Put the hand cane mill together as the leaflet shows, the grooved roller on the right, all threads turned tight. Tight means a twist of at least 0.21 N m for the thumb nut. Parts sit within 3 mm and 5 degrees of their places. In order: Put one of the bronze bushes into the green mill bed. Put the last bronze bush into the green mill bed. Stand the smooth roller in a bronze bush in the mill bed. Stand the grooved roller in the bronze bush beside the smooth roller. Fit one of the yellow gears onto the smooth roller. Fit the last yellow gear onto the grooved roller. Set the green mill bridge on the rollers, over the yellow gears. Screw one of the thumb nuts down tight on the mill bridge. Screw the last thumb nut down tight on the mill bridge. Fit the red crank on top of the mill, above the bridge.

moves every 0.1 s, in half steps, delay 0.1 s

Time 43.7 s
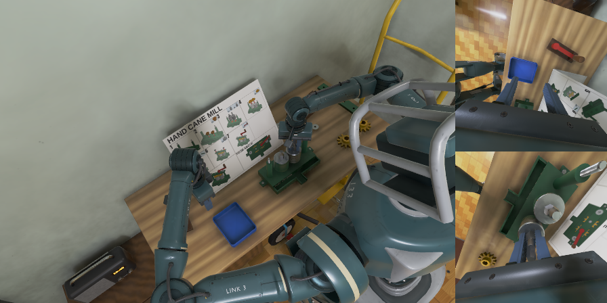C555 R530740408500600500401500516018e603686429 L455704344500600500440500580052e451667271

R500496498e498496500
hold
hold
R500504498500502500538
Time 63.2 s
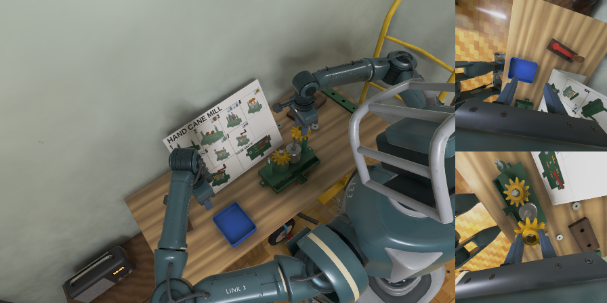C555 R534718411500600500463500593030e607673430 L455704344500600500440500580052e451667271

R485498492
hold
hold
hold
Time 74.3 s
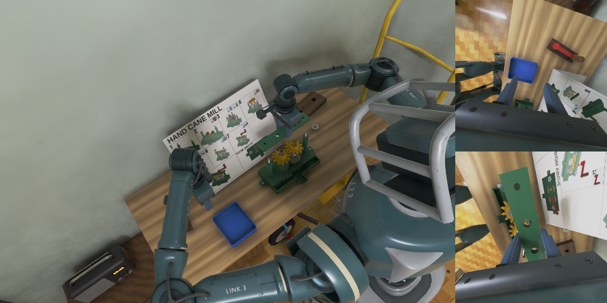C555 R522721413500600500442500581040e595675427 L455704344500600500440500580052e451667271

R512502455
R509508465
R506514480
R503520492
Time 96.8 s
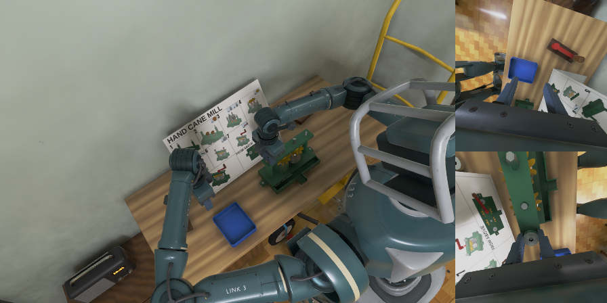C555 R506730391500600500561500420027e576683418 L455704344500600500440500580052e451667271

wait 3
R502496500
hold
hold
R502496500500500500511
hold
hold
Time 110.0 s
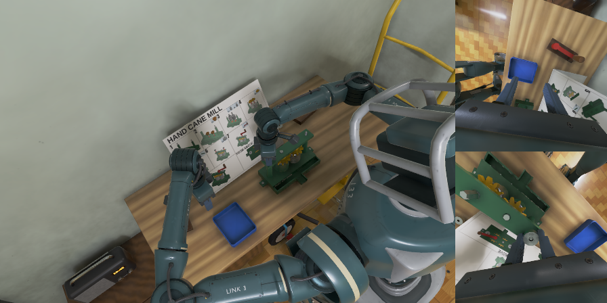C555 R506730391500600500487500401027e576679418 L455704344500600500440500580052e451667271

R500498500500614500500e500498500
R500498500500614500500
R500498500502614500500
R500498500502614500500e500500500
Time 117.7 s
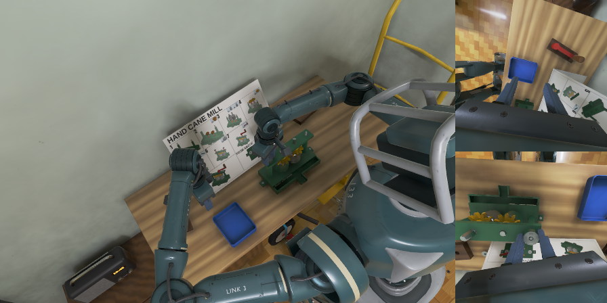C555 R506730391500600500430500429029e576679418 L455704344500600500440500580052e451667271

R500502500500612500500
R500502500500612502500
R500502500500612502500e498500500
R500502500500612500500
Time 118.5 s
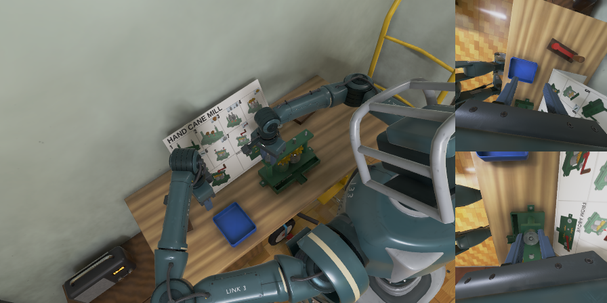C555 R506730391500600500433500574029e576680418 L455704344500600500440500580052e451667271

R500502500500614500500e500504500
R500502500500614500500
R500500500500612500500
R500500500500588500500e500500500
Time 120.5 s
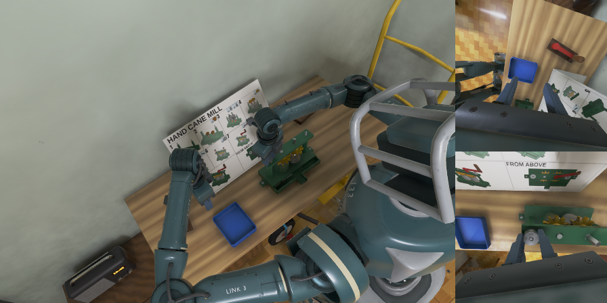C555 R506730391500600500569500573028e576682418 L455704344500600500440500580052e451667271

R498500500500558500500
R500500500500524500490
hold
hold
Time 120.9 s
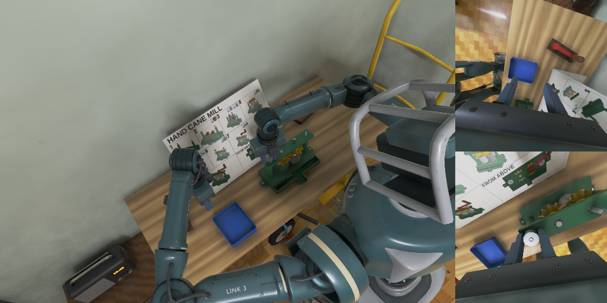C555 R506731391500600500592500539029e576682418 L455704344500600500440500580052e451667271

hold
hold
R500500500500500500510
R500500500500500500509
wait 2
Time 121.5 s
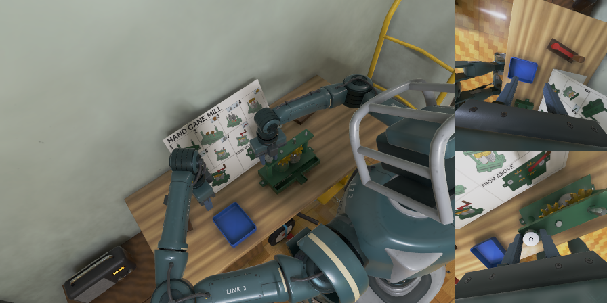C555 R506731391500600500592500539038e576682418 L455704344500600500440500580052e451667271

R500500500500476500500
R500500500500432500500
R500500500500400500500
R500500500500390500500
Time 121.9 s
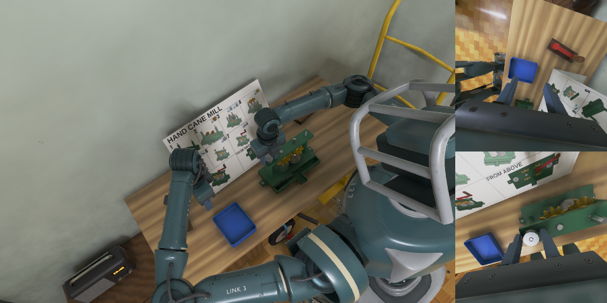C555 R506731391500600500586500551038e576682418 L455704344500600500440500580052e451667271

R500500500500412500500
R500500500500456500500
R500500500500488500500
hold
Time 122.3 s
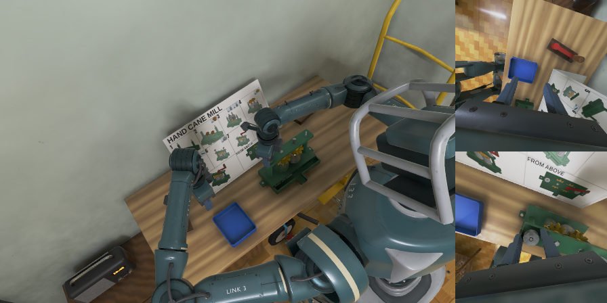C555 R506731391500600500535500594038e576682418 L455704344500600500440500580052e451667271

hold
R500500500500500500462
hold
hold
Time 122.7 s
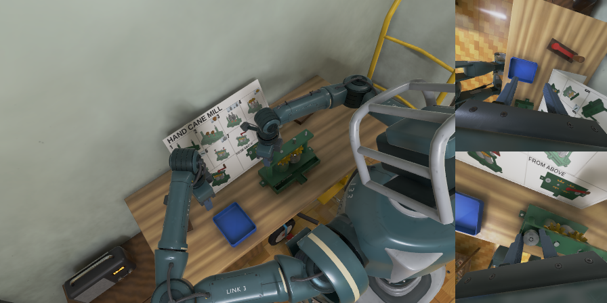C555 R506731391500600500534500594030e576682418 L455704344500600500440500580052e451667271

hold
R500500500500524500500e500494500
R500500500500562500500
R500500500500592500500
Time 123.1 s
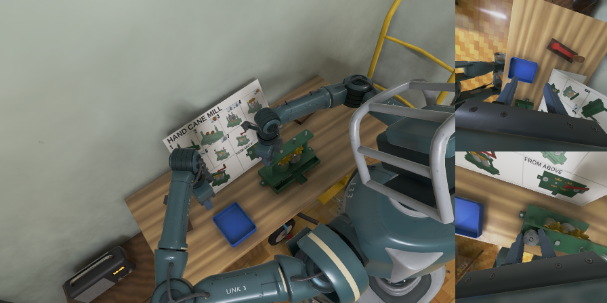C555 R506731391500600500545500589029e576682418 L455704344500600500440500580052e451667271

R500500500500602500500e500502500
R500500500500602500500
R500500500500604500500
R500500500500582500500
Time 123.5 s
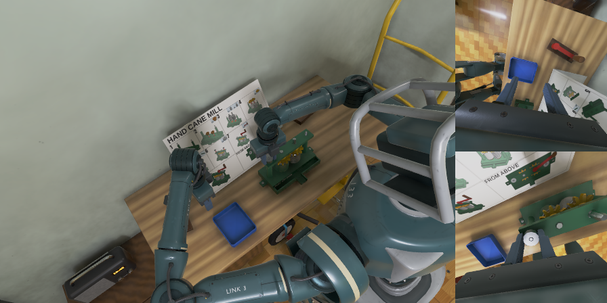C555 R506731391500600500593500538029e576682418 L455704344500600500440500580052e451667271

R500500500500544500500
hold
hold
R500500500500500500524
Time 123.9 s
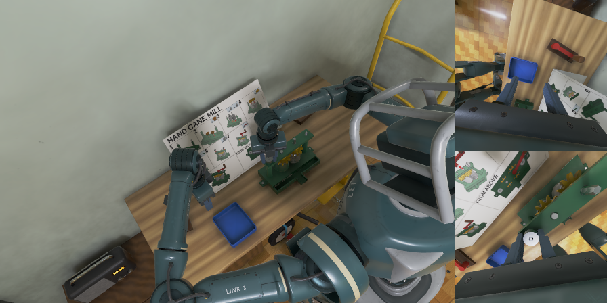C555 R506731391500600500599500510029e576683418 L455704344500600500440500580052e451667271

hold
hold
hold
hold
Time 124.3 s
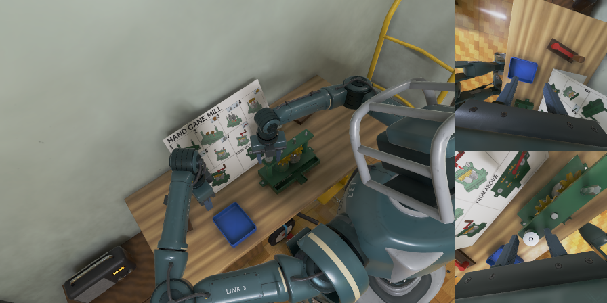C555 R506731391500600500599500510053e576683418 L455704344500600500440500580052e451667271

R500492500
R502484502502498500500
R511476507502490500500
R525472516502480500500
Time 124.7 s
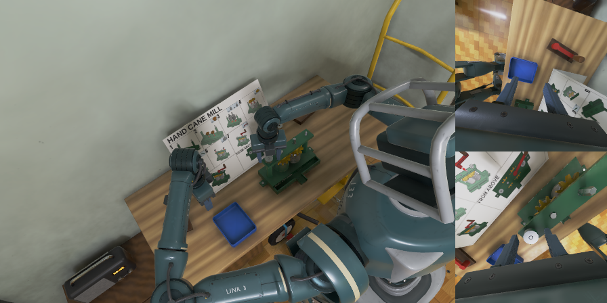C555 R507728392500600500599500512053e576682418 L455704344500600500440500580052e451667271

R541474530502464500500e544480526
R554478541502450500500
R563484552502438502500
R564492561504430502500
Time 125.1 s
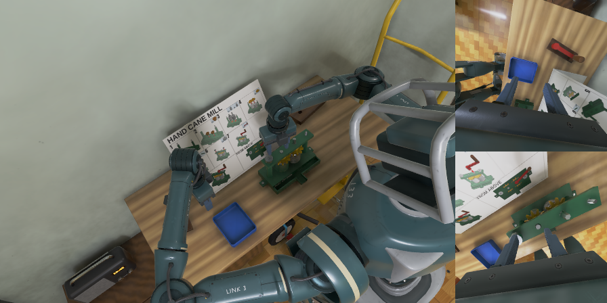C555 R516723399499600502591500540053e585678423 L455704344500600500440500580052e451667271

R558498564504428502500
R550500567504428502500
R537504570504426502500
R529508571504426502500
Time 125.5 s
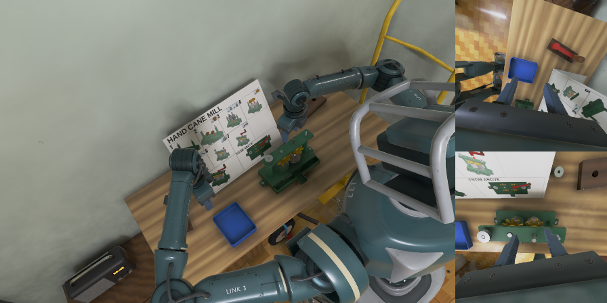C555 R527723413495600503559501581053e601679429 L455704344500600500440500580052e451667271

R519514572502426502500
R509524575502426504500e532508503
R498536578502426504500e516510502 Le500500500
R490544579502426504500
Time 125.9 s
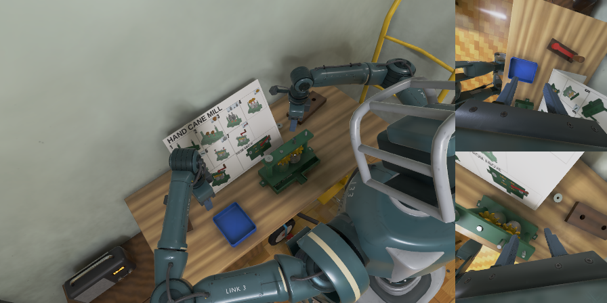C555 R531726429491600500509501600053e610681431 L455704344500600500440500580052e451666271

R480548580500426504500
R472544582499428506500
R469542575500434504500
R470534563500444504500
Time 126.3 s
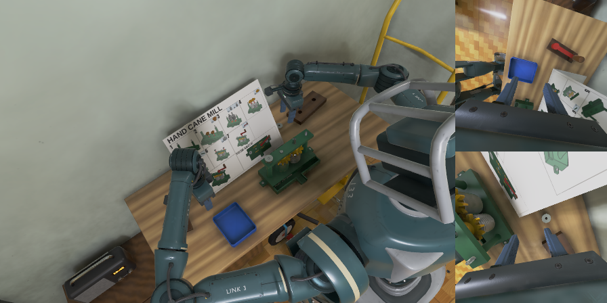C555 R526736446488599494457501591053e606685430 L455704344500600500440500580052e451667271

R475524546500460504500
R483514529500476502500
R491506513502488500500
hold
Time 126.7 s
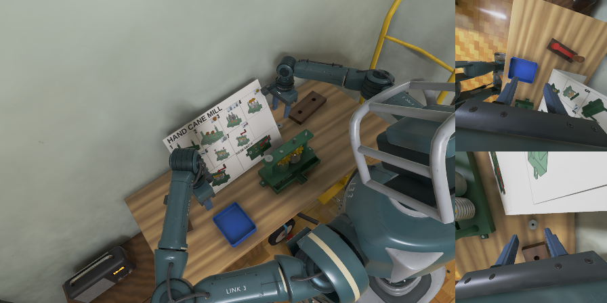C555 R521741454489599490436501577053e596687427 L455704344500600500440500580052e451667271

R498500500
hold
hold
R500510500
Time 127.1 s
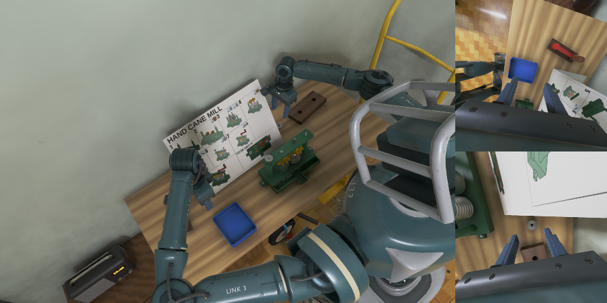C555 R521741455489599491435500576053e595687427 L455704344500600500440500580052e451667271

R500524500
R498542500
R498556498
R498562498
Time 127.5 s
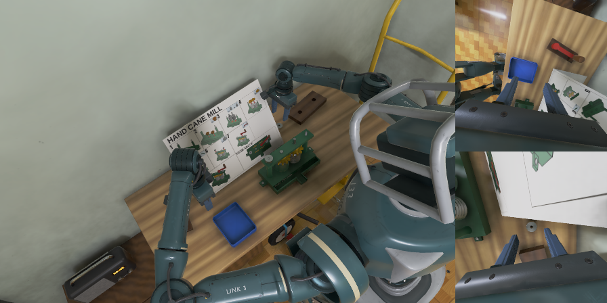C555 R521747455489599491435500576053e594689426 L455704344500600500440500580052e451667271

R498562498
R498556500e489518493
R498548500
R498532500500500502500
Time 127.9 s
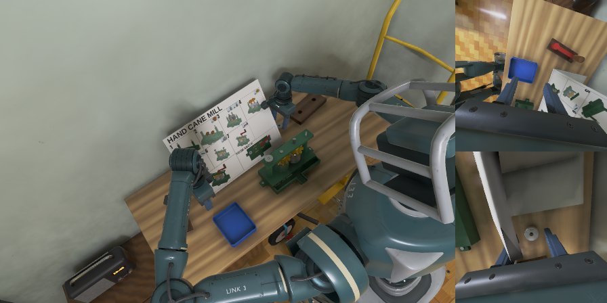C555 R520760454489599491435500576053e592695424 L455704344500600500440500580052e451667271

R500520498
R502510502500500500500
hold
hold
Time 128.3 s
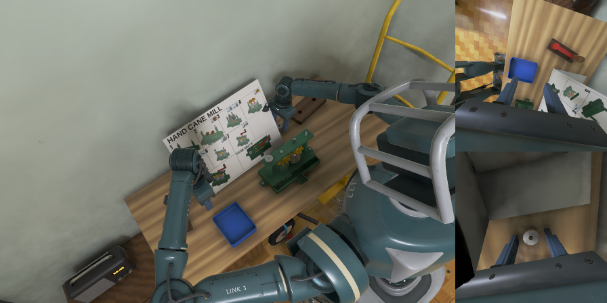C555 R520764454489599490435500576053e592697423 L455704344500600500440500580052e451667271

hold
R500498498500500500460
R500498500500500500460
R500500500500500500460
R500500500500500500460
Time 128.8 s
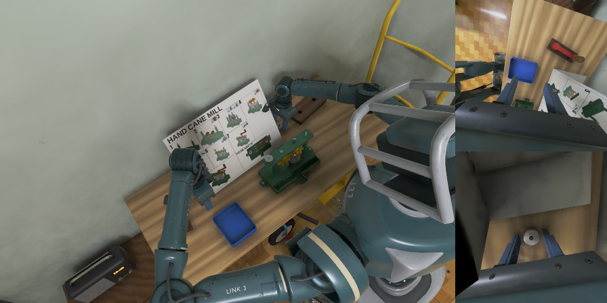C555 R520764454489599490435500576040e592697423 L455704344500600500440500580052e451667271

hold
hold
R500496500
R500490500
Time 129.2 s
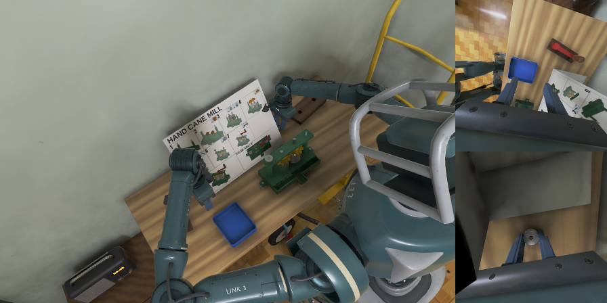C555 R520764454489599490435500576027e592697423 L455704344500600500440500580052e451667271

R500476502
R500460502
R500440500
R500424498
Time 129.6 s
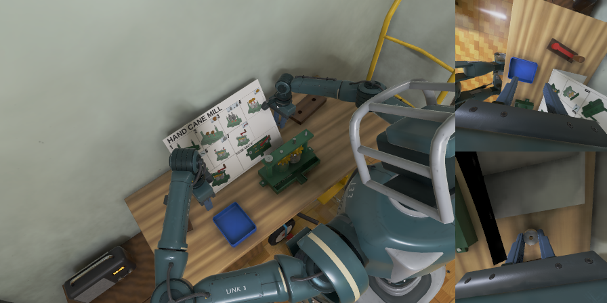C555 R520759455489599490435500576027e592695424 L455704344500600500440500580052e451667271

R505414490500496500500
R512412479498488500500
R522418464498480500500e539458516
R529424449500472500500e545464516
